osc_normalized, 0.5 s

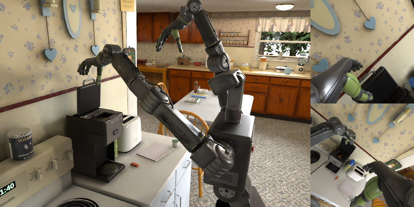R 348 -84 1572, 0 0 -100, 100 0 0, 96, tips 15 -12 123, 21 106 124, 4 106 125, -13 107 122, -28 104 102. L 686 84 1433, 40 -10 -91, -88 23 -41, 82, tips 16 1 125, 21 -95 126, 4 -96 125, -12 -97 121, -28 -97 106. Camera -76 1025 1654, 39 -88 -29, -91 -41 1

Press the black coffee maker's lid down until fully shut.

[-0.002, 0.008, 0.002, 0.000, 0.000, 0.000, -1.00, 0.000, 0.000, 0.000, 0.000, 0.000, 0.000, 0.000, 0.000, 0.000, 0.000, 0.000, 0.000, 0.000, 0.000, 0.000, -0.096, 0.010, -0.295, 0.001, 0.003, 0.009, -0.74, 0.000, 0.000, 0.000, 0.000, 0.000, 0.000, 0.000, 0.000, 0.000, 0.000, 0.000, 0.000, 0.000, 0.000, 0.000]
